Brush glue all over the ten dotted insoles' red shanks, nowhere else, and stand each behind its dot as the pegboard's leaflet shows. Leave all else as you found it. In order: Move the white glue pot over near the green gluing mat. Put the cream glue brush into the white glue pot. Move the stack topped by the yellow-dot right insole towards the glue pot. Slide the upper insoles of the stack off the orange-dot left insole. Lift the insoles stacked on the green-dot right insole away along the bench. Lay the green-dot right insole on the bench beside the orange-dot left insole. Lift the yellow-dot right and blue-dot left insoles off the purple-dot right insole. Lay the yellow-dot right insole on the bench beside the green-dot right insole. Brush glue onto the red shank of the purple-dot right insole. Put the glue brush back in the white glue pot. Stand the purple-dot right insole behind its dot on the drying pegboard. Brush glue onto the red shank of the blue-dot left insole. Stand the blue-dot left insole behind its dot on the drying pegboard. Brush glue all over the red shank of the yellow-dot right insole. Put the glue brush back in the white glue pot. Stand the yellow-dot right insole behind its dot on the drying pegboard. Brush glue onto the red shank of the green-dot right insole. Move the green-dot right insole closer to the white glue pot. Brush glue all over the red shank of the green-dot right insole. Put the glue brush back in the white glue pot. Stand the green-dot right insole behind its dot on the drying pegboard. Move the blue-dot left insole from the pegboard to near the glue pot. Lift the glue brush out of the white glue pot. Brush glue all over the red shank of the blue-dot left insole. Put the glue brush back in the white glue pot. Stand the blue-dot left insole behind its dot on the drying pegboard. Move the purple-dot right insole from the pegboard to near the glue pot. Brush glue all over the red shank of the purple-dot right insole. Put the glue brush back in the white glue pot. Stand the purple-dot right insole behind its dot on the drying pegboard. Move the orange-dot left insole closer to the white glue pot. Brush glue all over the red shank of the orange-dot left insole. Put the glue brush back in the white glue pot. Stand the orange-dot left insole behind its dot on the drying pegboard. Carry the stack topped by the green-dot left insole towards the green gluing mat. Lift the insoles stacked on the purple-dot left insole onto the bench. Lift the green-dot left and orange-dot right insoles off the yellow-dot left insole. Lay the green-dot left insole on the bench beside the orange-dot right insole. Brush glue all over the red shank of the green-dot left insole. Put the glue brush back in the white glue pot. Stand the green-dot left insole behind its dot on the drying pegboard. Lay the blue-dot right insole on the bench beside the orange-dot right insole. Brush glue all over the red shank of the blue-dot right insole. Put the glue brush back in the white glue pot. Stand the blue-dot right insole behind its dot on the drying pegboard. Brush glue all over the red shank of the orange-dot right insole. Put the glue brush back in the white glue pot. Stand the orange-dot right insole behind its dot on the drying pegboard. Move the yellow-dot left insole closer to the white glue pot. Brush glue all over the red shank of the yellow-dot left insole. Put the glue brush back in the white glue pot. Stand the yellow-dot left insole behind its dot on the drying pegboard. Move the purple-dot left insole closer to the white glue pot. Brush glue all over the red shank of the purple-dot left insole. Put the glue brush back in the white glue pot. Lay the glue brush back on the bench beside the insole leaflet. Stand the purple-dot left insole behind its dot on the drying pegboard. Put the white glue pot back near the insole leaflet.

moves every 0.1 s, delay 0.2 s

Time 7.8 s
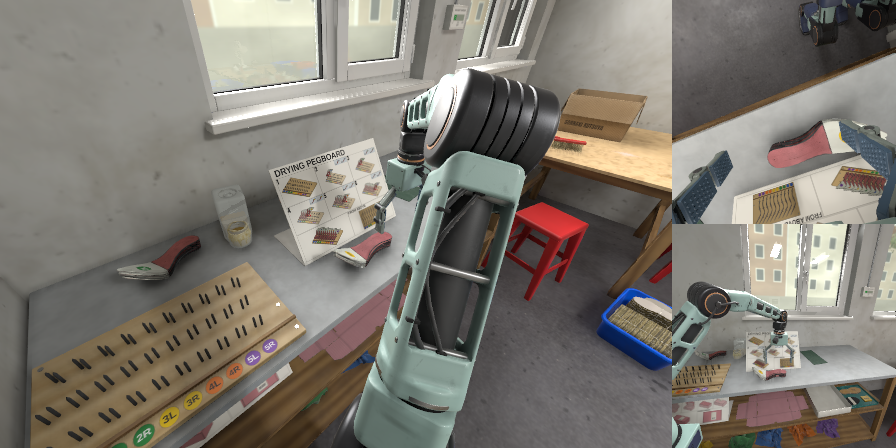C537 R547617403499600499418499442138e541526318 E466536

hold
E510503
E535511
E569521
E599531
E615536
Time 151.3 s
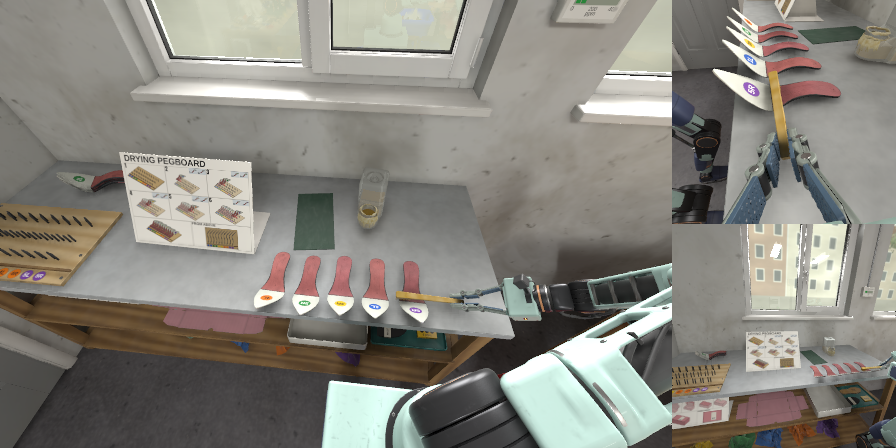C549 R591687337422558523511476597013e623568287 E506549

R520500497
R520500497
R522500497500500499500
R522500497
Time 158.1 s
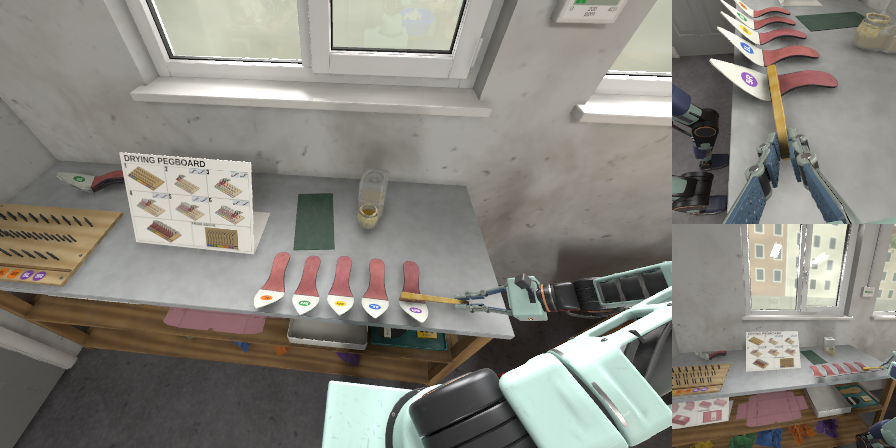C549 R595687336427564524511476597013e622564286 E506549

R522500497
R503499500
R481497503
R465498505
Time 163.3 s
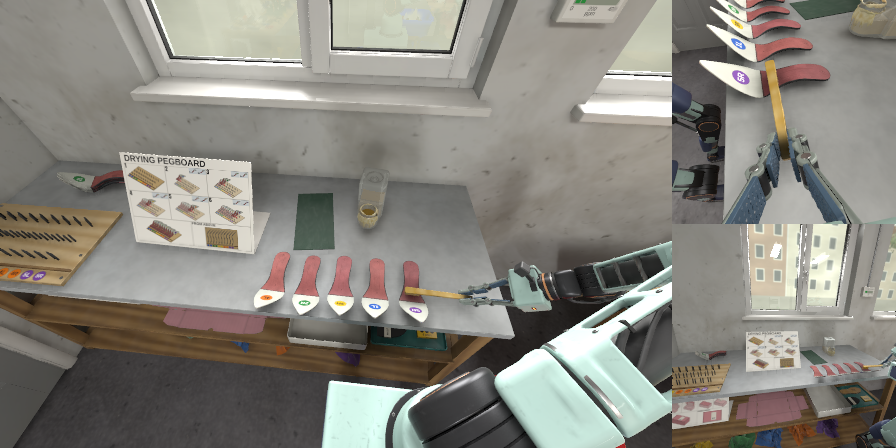C549 R597684341431570518511485598013e617560292 E506549

R504500532486500501500
R504503526487501501500
R503504522488501501500
R502505519492500500500
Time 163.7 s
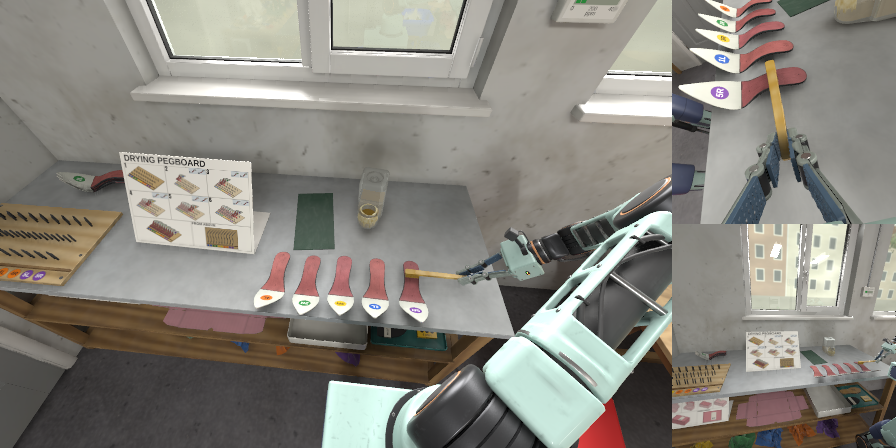C549 R599683356430571502510508599013e610568309 E506549

R502505518495500499500
R503504516
R502503516
R502503515502500499500
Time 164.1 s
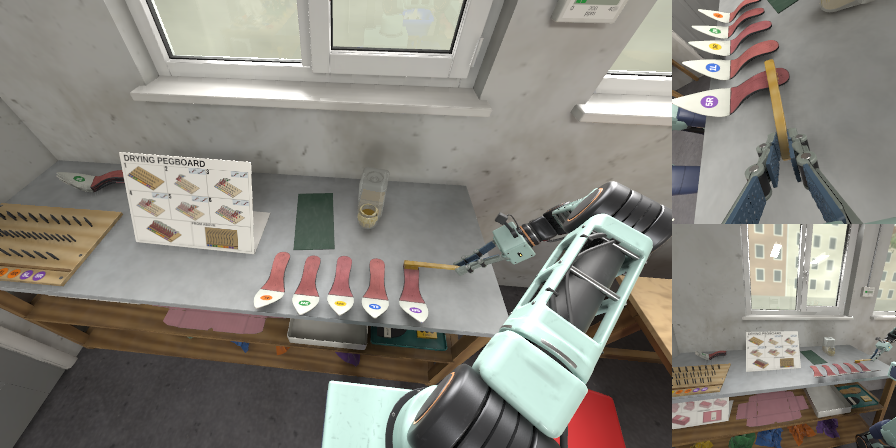C549 R600684365430571492510521597013e606580317 E506549

R501502513504500499500
R500497499509500499500
R499491483513500499500
R497489466514500498500
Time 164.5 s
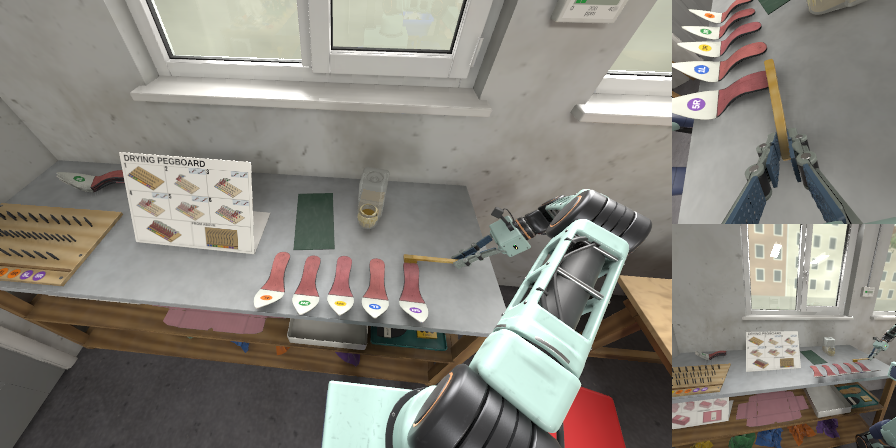C549 R601686371430571493510519598013e605585319 E506549

R494492457514500498500
R494498460514500498500
R495503467514499499500
R496505475513499499500
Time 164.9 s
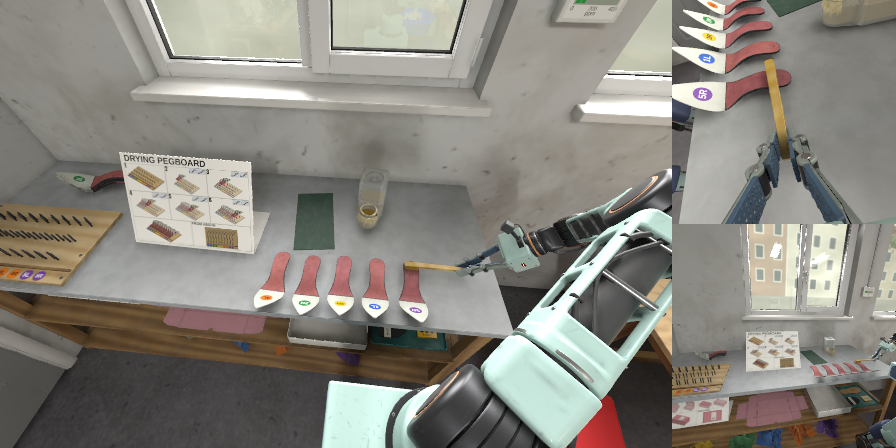C549 R600682359432573509511498599013e611565307 E506549

R497505480512500498500
R497504483510500498500
R498505483508500499500
R499505484504500499500
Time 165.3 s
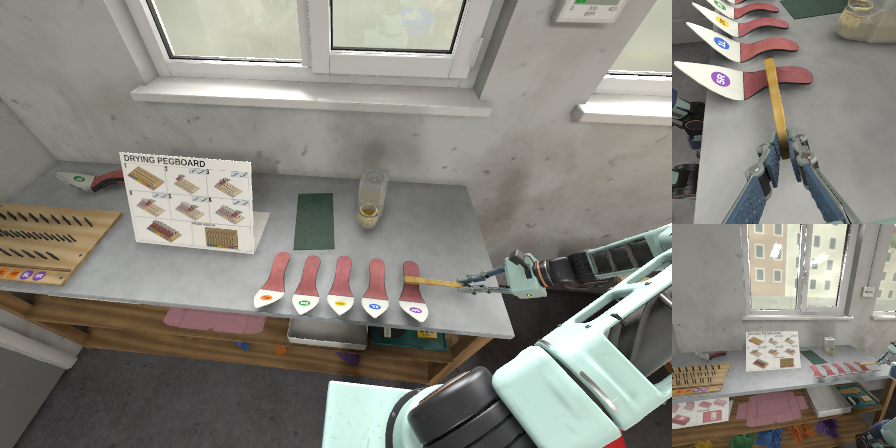C549 R598684347434572524511478597013e617559293 E506549

R499505485
R499503487495500500500
R500501490491500501500
R500495503489500501500
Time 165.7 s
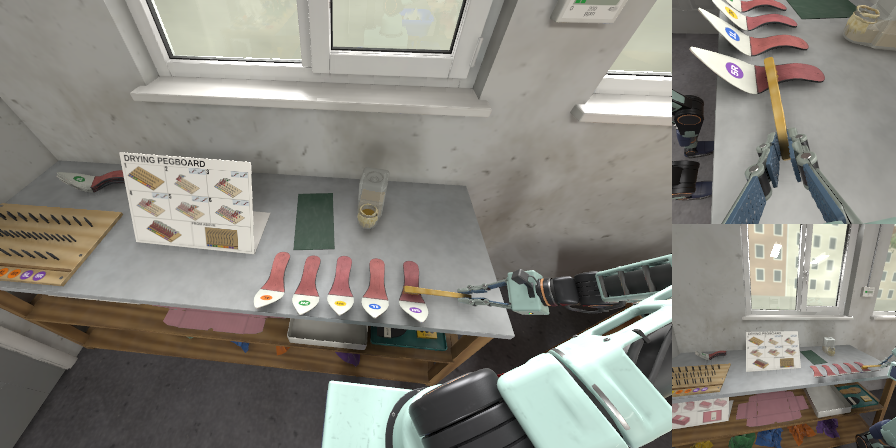C549 R597686340436571529510470595013e620558285 E506549

R501490517488499501500
R502490530486499501500
R504493537486500502500
R505497535486500502500
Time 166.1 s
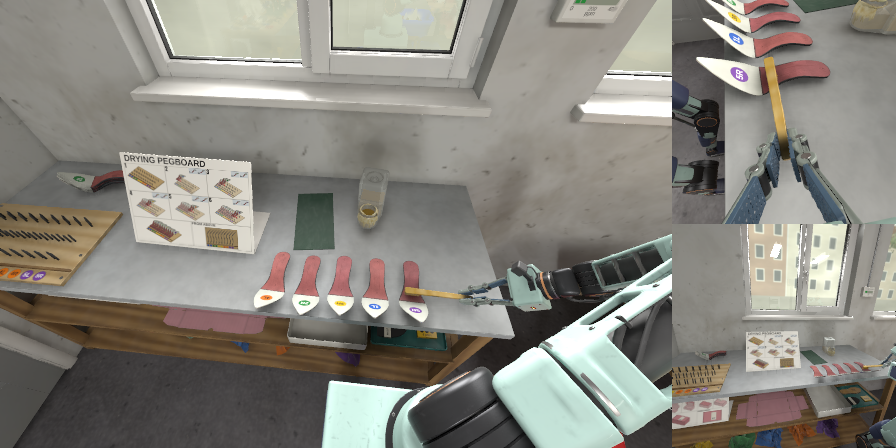C549 R597684341435573518510485598013e615557294 E506549

R505500529487501501500
R502502516493501500500
R500501506
hold
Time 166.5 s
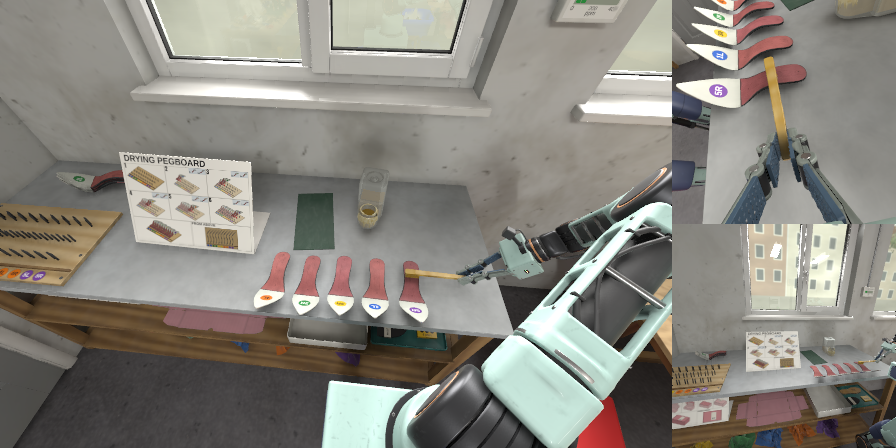C549 R599682354433574503510505599013e608565309 E506549

R500500499500500500500
R500500500
hold
R501500501
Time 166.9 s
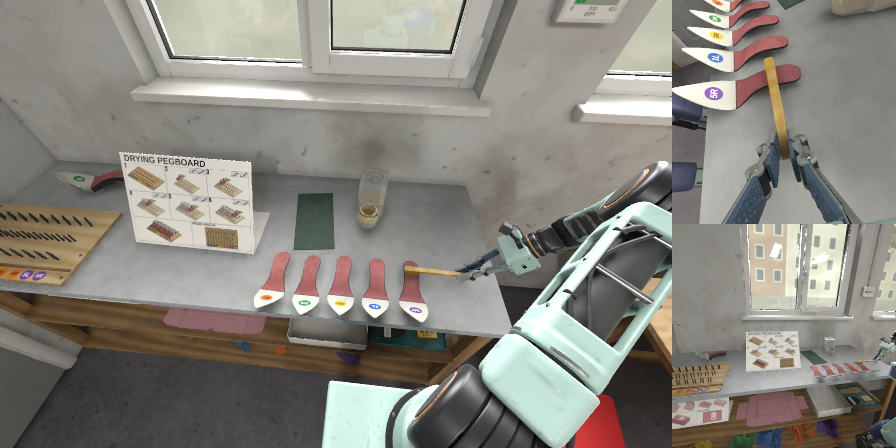C549 R599683357433574501511509599013e608566311 E506549

R502502509495500500500
R503503517490500501500
R501504520491500500500
R502504518495500499500
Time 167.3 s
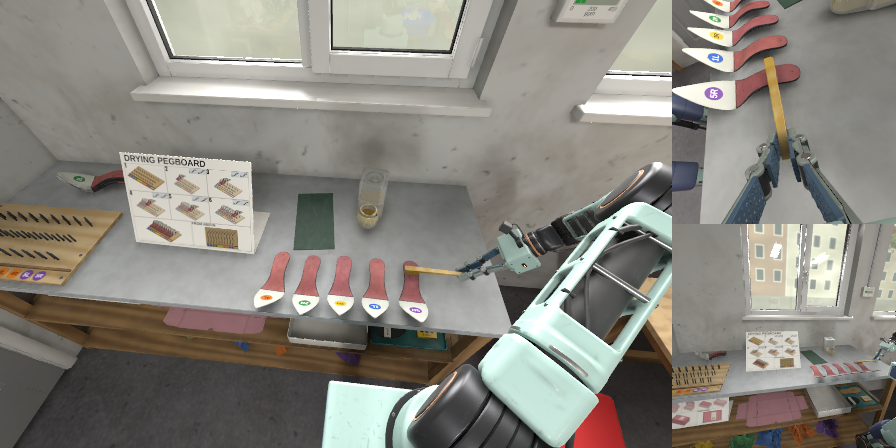C549 R600683359433574499511512599013e607568313 E506549

R503504516498500499500
R502504516
R502504516502500500500
R501502513504500499500
